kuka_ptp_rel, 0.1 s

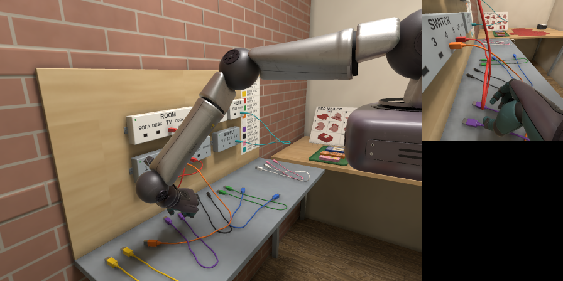R joints -6 93 37 65 82 -82 22, 608 89 882, 55 -21 -81, -37 -93 -1, 16, tips 15 25 125, 15 68 125, 6 43 75, -10 40 66, -22 39 59. Torso joints 908. Base. Camera 80 568 1278, 61 -76 -24, -79 -62 -4

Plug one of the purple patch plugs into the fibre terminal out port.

PTP_REL {A1 0.26, A2 0.31, A3 0.47, A4 -0.18, A5 -0.57, A6 -0.23, A7 -0.14}
GRIP(16.1)
